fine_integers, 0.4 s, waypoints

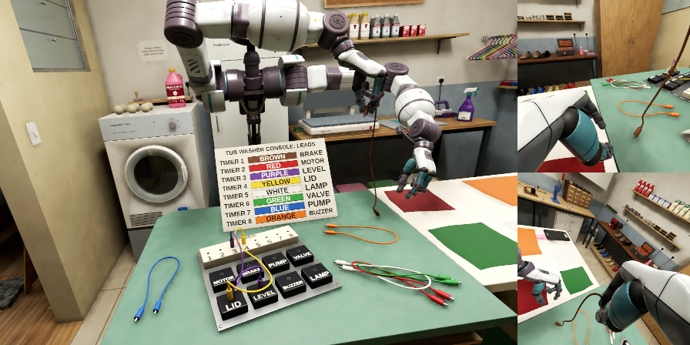R 612 294 401, -2 2 -100, 83 56 0, 0, tips 23 43 153, 26 69 155, 8 56 79. L 584 473 85, 1 -49 -87, -100 1 -1, 17, tips 21 -32 153, 23 -85 154, 9 -54 93. Base. Camera 1442 -127 536, -93 8 -35, 11 99 -7
61239,29449,40065,-14532,-27552,-131,0,2316,4319,15306,2569,6932,15524,842,5623,7854,58374,47346,8471,19239,-19459,5186,1740,2130,-3168,15317,2298,-8452,15443,861,-5445,9329,0,0,0

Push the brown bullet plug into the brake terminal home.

63201,30823,39962,-6116,-30372,-33,0,2596,6410,14612,2834,4843,14664,844,5625,7844,58373,47321,8308,19234,-19446,5164,1759,2114,-3150,15318,2276,-8422,15450,855,-5442,9288,-3,-1,-2
